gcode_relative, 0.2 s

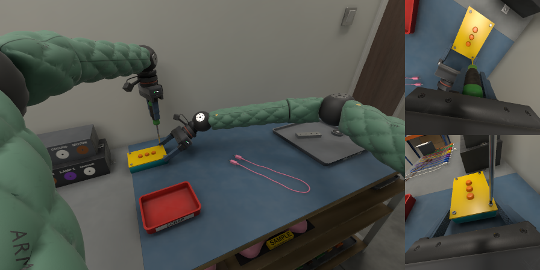R 912 23 32, 14 87 -47, 99 -16 0, 100. L 952 20 184, 0 0 -100, 99 11 -1, 29. Base. Camera 267 210 487, 74 -44 -51, -53 -85 -4

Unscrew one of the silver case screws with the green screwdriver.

T1 G91 G1 X0.0 Y0.0 Z0.0 A0.0 B0.0 C0.0 S87.6
T2 G91 G1 X-0.4 Y0.0 Z2.9 A0.0 B0.2 C-9.7 S10.5
